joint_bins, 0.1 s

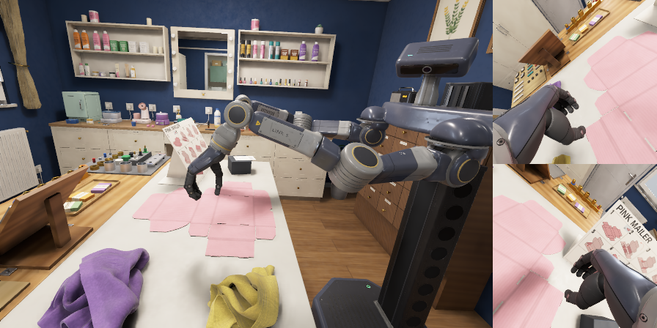R joints 11 95 -60 25 59 -78 11, 734 -192 966, -14 0 -99, 99 1 -14, 36, tips 15 22 124, 21 72 125, 4 72 125, -12 73 122, -28 75 109. L joints 13 93 -55 28 54 -80 11, 730 213 966, -14 0 -99, -99 -2 14, 36, tips 15 -21 125, 21 -72 125, 4 -72 126, -12 -73 122, -28 -75 109. Torso joints 462. Base. Camera 625 804 1251, 0 -95 -32, -100 -1 5

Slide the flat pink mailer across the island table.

129 127 127 129 128 129 129 96 128 128 128 128 128 128 128 128 128 128 128 128 128 128 128 129 127 128 130 127 128 129 97 128 128 128 128 128 128 128 128 128 128 128 128 128 128 128 120 128 128 128
